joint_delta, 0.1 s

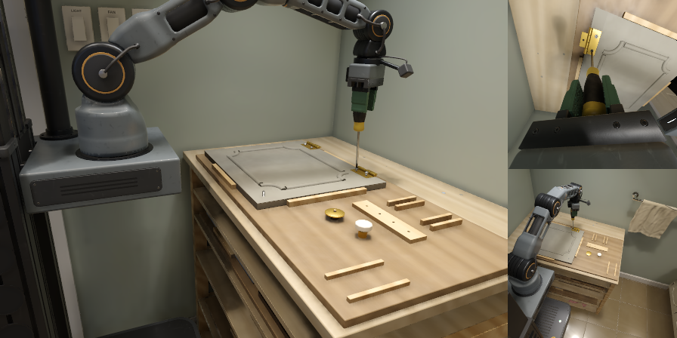R joints 6 51 57 0 72 56, 653 -64 204, -1 0 -100, -88 -47 1, 32. Torso joints 531. Base. Camera 50 -822 362, 36 87 -33, 93 -37 1

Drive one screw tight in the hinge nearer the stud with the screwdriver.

R500508490502507789469 B500500500
